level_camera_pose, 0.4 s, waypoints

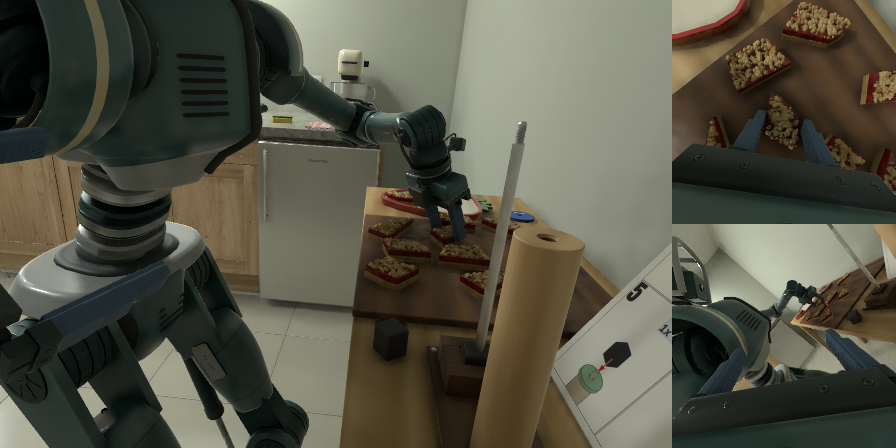R -153 93 257, 43 0 90, 72 60 -34, 110. L 224 274 759, 38 90 22, 51 0 -86, 51. Base. Camera 314, 2 34 94, 100 -5 0
R462523314543500590572560466110 L556568440538590522551500414051 B500500500

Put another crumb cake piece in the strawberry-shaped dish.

L556566440538590522551500414046
